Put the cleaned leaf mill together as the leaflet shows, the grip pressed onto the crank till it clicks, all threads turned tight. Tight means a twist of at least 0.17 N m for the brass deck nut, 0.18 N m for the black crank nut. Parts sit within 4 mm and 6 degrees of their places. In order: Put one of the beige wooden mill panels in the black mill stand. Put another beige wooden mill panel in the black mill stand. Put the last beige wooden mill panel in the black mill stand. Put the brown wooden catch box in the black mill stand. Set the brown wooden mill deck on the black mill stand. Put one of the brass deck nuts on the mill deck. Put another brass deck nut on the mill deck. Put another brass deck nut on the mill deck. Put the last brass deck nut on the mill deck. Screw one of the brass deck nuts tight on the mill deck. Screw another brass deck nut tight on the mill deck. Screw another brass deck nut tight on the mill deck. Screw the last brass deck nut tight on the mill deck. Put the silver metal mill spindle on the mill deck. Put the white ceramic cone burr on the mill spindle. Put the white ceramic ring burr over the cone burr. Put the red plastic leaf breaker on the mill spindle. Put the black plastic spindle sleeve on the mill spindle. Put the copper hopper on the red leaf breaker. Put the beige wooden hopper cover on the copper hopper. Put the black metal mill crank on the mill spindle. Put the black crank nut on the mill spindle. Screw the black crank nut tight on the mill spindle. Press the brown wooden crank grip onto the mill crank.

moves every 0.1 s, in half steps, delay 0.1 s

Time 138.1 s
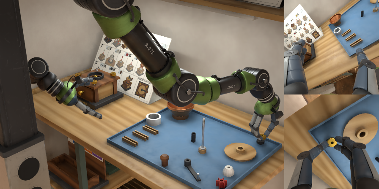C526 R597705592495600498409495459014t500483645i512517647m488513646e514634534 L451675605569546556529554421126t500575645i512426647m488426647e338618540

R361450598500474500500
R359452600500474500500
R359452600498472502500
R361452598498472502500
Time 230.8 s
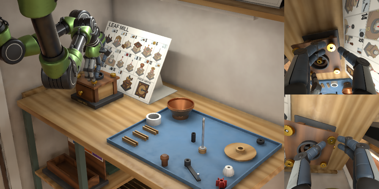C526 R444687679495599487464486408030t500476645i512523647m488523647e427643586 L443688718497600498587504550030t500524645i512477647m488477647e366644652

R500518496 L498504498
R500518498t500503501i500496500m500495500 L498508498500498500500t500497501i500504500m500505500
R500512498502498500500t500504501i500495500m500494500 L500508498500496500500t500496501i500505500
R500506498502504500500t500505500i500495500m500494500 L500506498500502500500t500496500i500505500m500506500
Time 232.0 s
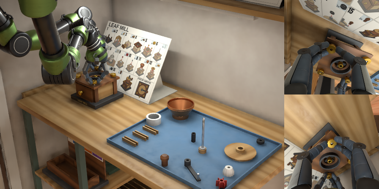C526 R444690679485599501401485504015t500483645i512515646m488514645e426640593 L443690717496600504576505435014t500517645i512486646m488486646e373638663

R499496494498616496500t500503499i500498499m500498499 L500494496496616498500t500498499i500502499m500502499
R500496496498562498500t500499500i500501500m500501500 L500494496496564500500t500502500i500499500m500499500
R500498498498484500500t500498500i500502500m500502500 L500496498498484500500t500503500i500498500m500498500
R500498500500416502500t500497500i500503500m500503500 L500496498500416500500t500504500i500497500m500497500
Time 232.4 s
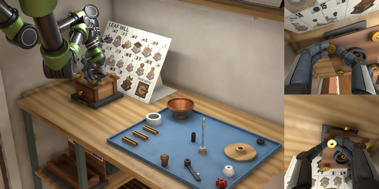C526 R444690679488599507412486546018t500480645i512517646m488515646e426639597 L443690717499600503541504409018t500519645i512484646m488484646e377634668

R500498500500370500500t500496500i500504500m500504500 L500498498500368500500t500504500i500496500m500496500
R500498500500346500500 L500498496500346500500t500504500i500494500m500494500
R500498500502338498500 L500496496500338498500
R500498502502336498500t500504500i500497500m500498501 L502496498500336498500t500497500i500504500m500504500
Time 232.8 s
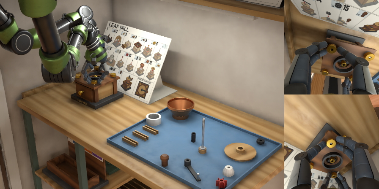C526 R443690679485599495405484474026t500477645i512520646m488518646e426641591 L443690717495600501592505460028t500524645i512479646m488479646e370640660

R500498502502338498500 L502498498502338496500i500504500m500505500
R500498502504348500500m500497501 L504498500504348496500
R500498502504386500500t500501500i500501500m500501500 L504498500504386496500t500501500i500499500m500500499
R500498500504438500500t500504498i500498499m500498498 L502496500504438498500t500497499i500501500m500502499
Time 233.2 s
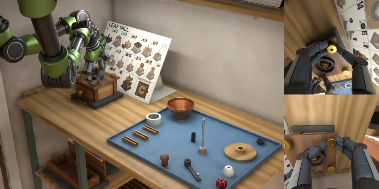C526 R443690679493599486453485413020t500480645i512518646m488516647e427643586 L443690718496600498592505539021t500521645i512482646m488483646e366643653

R502498498502516500500t500508497i500494498m500494498 L500496498502516498500t500492497i500506498m500506498
R502500496502584500500t500512495i500490497m500490497 L500498496502584500500t500487495i500510497m500509497
R502500496500632500500 L500498496500632500500t500502501i500499501m500498501
R502500496500654498500t500510497i500493498 L500498496500654500500t500498500i500500501m500500501
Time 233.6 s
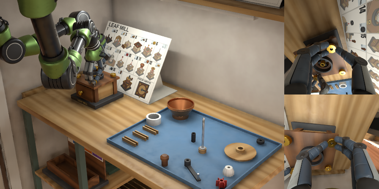C526 R444690679490599489434485427014t500483644i512515645m488514645e426643587 L443690717495600499599505517015t500518644i512485645m488486645e367643654

R501498494500664498500 L500498496500664498500t500493498i500504499m500504499
R501498494500666498500m500494498 L500496496500666496500t500488496i500508497m500507497
R499498494500664496500 L500496496498664496500t500489496i500507497m500507497
R499498494498654496500t500508498i500496499m500495499 L500496496496654498500t500492497i500506498m500506498
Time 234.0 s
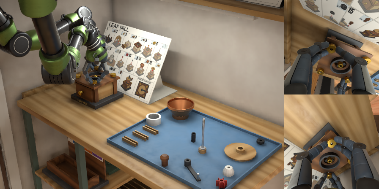C526 R444690679485599501401484504015t500483644i512515645m488513645e426640593 L443690717496600504576505436015t500518644i512485646m488486646e372638663

R499498494498616496500t500503499i500498499m500498499 L500494496496616498500t500498500i500502500m500502500
R500498496498564498500t500499500i500501500m500501500 L500494496496564498500t500502500i500499500m500499500
R500500498498484500500t500498500i500502500m500502500 L500496498498486500500t500503500i500498500m500498500
R500500500500416500500t500497500i500503500m500503500 L502496498500418500500t500504500i500497500m500496500
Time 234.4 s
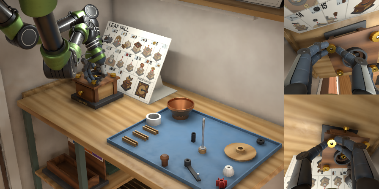C526 R444690679488599507412486546018t500481645i512516646m488515646e426638597 L443690717499600503541504409019t500520644i512484646m488484646e377635668

R500500500500368500500t500497500i500503500m500503500 L502498498500370500500i500497500
R500498500500346500500m500503500 L500498496500346500500i500496500m500497500
R500496500502338500500 L500498496500338498500i500496500m500496500
R500496502502336498500t500502501i500498501m500498501 L500498498500336498500t500498501i500504500m500503500
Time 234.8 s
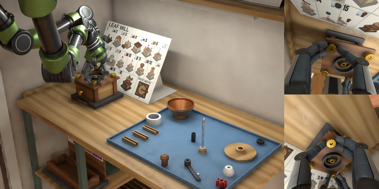C526 R443690679485599495405484474024t500478645i512519646m488518646e426641591 L443690717495600502592505460025t500522645i512480646m488480646e370640660

R500498502504338498500t500503501i500497501 L502498500502338496500t500497501i500504501
R500498502504348498500t500504501 L504496500502348496500t500497501
R500498502504388500500t500501500i500500499m500500499 L504496500504386496500t500499500i500499500m500499500
R502498500504438500500t500505498i500498499m500497499 L502496498504438496500t500495498i500502498m500501499
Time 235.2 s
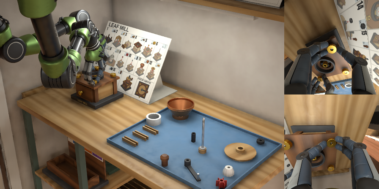C526 R443690679493599487453485413019t500480646i512517647m488516647e426643586 L443690718496600497592505539020t500520646i512483647m488483646e366643653

R502498498502516500500t500509496i500493497m500494497 L500498498502516498500t500489496i500508497m500508498
R502500496500584500500t500509496m500493498 L500500496502584500500t500487495i500511497m500511497
R502500496500632500500t500507497 L500498496500632502500t500490497i500508498m500507498
R502498496500654498500t500506498i500495499 L500498496500654500500t500489496i500508498m500506498
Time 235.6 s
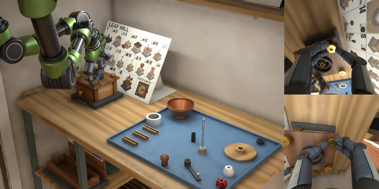C526 R444690679490599489434485427015t500483644i512515645m488514646e426643587 L443690717495600499598505517014t500518644i512486646m488486645e367643654

R501498494500664498500t500507498m500494498 L500498496500664498500
R501498494500666496500t500509497i500494498m500493498 L500498496498666496500i500508497
R499498494500664496500t500511497i500493498m500492498 L500498496498666496500
R499498494500654496500t500511496 L500496496496656498500
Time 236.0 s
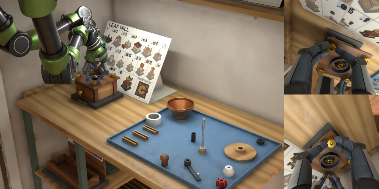C526 R444690679485599501401485504015t500482644i512514645m488513646e426640593 L443690717496600504576505436014t500517644i512486646m488486645e373638663

R499498494498612496500 L500496496496614498500
R500498496498566498500m500493497
R500498496
Rt500509497i500495498m500494497 L500496496498512500500
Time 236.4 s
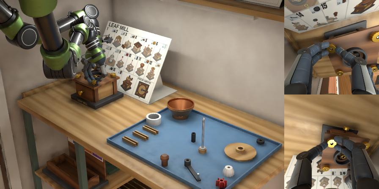C526 R444690679488599507414486549014t500483644i512514646m488513646e426638597 L443690717499600503538504408014t500517644i512486646m488486646e378634668

Rt500510496i500494498m500493497
Rt500506498i500497499m500496498 Lt500491497i500507497m500505498
Lt500493498i500506498m500504499
R500498498500502500500t500505499i500497499m500497499 Lt500495499i500504499m500503499
R500498496500504500500t500502500i500499500m500498500 L500498496500502500500t500498500i500502500m500501500
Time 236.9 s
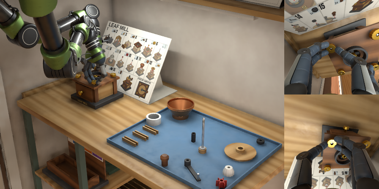C526 R444690679488599507415486550015t500482644i512515646m488514646e426638597 L443690717499600503536503407015t500517645i512485646m488485646e378634668

R500498496500498500500t500499500i500501500m500501500 L500498496500496500500t500501500i500499500m500499500
R502498496500456500500t500498500i500502500m500502500 L500500498502456500500t500502500i500498500m500498500
R502498498500406500500t500497500i500503500m500503500 L500500498502406500500t500503499i500497499m500497499
R500498500500366500500t500496500i500504500m500504500 L500500500502366500500t500504500i500496500m500497500
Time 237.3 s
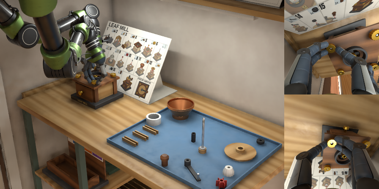C526 R444690679487599506410486542019t500480645i512517646m488516646e426639596 L443690717498600503545504411019t500519645i512483646m488483646e376635667

R500498500502346500500t500498500 L500498498500346498500t500503500i500497500m500497500
R500498500502338500500t500500499i500503500m500503500 L502496498500338498500
R500498502502336500500t500503501i500497501m500497501 L502496498500336498500t500497501i500503501m500502501
R500498502504338498500t500503501 L502496498502338498500m500503501
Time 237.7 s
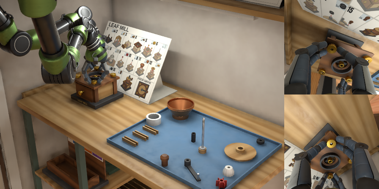C526 R443690679486599494408484464024t500478644i512520646m488519646e426642589 L442690717495600501596505471025t500522645i512480646m488481646e369641658

R500498504504348498500t500498501i500496500m500496500 L504498500504348496500t500496500i500504500m500504500
R500498502504386500500t500502499i500499499m500499499 L502498500504386496500t500498499i500501499m500500499
R500496502504438500500t500506497i500497498m500497498 L502496500504438496500t500495497i500503498m500502498
R502498498502516500500t500514496i500491497m500491497 L500496498502516498500t500491496i500506497m500505498
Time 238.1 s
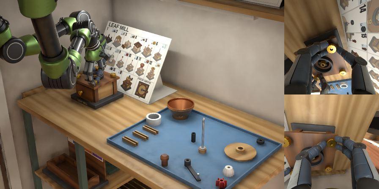C526 R444690679494599486457485411020t500479645i512516646m488516646e427643586 L443690718496600498590504544019t500519645i512484646m488483646e366644652

R502498496502584500500t500513496i500490497m500490497 L500498496502584500500
R501498494500632500500t500507498i500494499m500493498 L500498496500632500500t500492497i500506498m500505498
R501500494500654500500i500496499 L500498496500654500500t500491497i500506499m500505499
R501500494500662498500t500508497i500495498 L499498494500664498500t500490497
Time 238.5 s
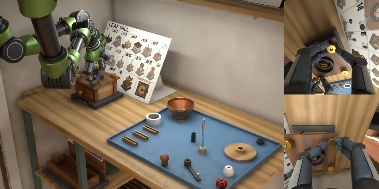C526 R444690679488599490426485434014t500483644i512514646m488514646e426642588 L443690718495600500600505507015t500518644i512486645m488486645e368642656

R501498494500664496500t500510497i500494498m500493498 L499496494500668496500m500506499
R501498492500664496500t500511496i500493497m500492497 L499498494498666496500t500490497i500506498m500506498
R499498492498654496500t500508497i500495498m500494498 L498496496496656498500t500492497i500505498m500505498
R499498494498616498500t500503499i500498499m500498499 L498496496496616498500t500498499i500502499m500502499
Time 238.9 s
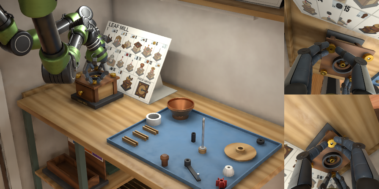C526 R444690678485599503402485514014t500483644i512513646m488514646e426640594 L443690717497600504569505428014t500517644i512486646m488486645e375637665

R500500496498562498500t500499500i500501500m500501500 L500496496496564498500t500501500i500499500m500499500
R502498498498484500500t500498500i500502500m500502500 L500498496498486500500t500502500i500498500m500498500
R500498500500416500500t500496500i500503500m500503500 L500498498498418500500t500503500i500497500m500496500
R500498500500368500500t500496500i500504500m500504500 L500498498500370500500t500503500i500497500
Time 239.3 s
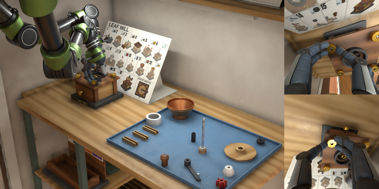C526 R444690678487599506410486541018t500481645i512516646m488516646e426639596 L443690717498600504546504411018t500519644i512484646m488484646e376636666

R500498500500346500500 L500498498500346500500
R500498502502338498500 L502496496500338498500t500502500
R502498502504336498500t500502501i500497501m500497500 L502496498500336498500t500499501i500503501m500502501
R502498502504338498500t500503501i500497501 L502498498502338496500t500498501
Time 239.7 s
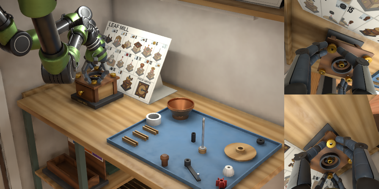C526 R443690679486599492412484454024t500477645i512518646m488519646e426642589 L442690717495600500598505482023t500522645i512482646m488482646e369641658

R500498502504348500500t500503501 L504498500504348496500t500497501m500503501
R500498502504386500500t500501500i500500499m500500499 L504496500504386496500t500499500i500500499m500499500
R500498502504438500500t500504498i500497499m500498499 L504496498504438496500t500496498i500503498m500502499
R502498498502516500500t500511496i500491497m500492498 L500496498502516498500t500489496i500509497m500508497
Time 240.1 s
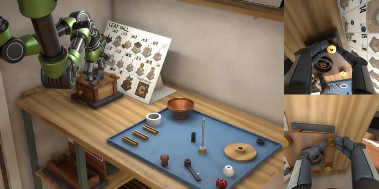C526 R444690679494599486457485411020t500479646i512516646m488516646e427643586 L443690718496600498590504544020t500520645i512484646m488483646e366644652

R502500496502584500500t500511496m500491498 L500498496502584500500t500487496i500511497m500510497
R502498496500632500500t500507498i500494498m500493498 L500498496500632500500t500493498i500507498m500505499
R504500496500654498500 L500498496500654500500t500493498i500507498
R503498494500662498500t500509497i500495498 L499498494500664498500t500491497m500505499
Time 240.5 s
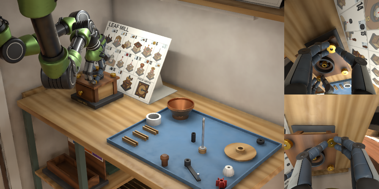C526 R444690679488599490426485434015t500482644i512513646m488514646e426642588 L443690717495600500600505506014t500518644i512486646m488486646e368642656

R501498494500666496500t500510497i500494498m500493498 L499498494500666498500t500490496i500508497m500506498
R501498494500664496500t500511496i500493497 L499498494498664498500t500489496i500509497
R501498494500654496500t500508497i500495498m500494498 L500498496496654498500t500492497i500507497m500505498
R501498494498614496500t500503499i500498499m500498499 L500496496496616498500t500498499i500502499m500502499
